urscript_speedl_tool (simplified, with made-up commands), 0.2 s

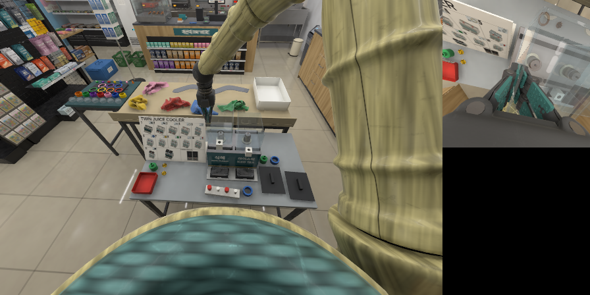R -69 498 618, 2 100 0, 100 -2 -6, 4. Base. Head 1 50. Camera 849, 0 77 64, 100 0 0

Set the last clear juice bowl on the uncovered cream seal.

speedl(in_tool([-0.004, 0.000, 0.036, 0.00, 0.00, 0.00]), a=5)
rq_move(255)
set_base([0.000, 0.000, 0.00])
set_head([0.00, 0.00])
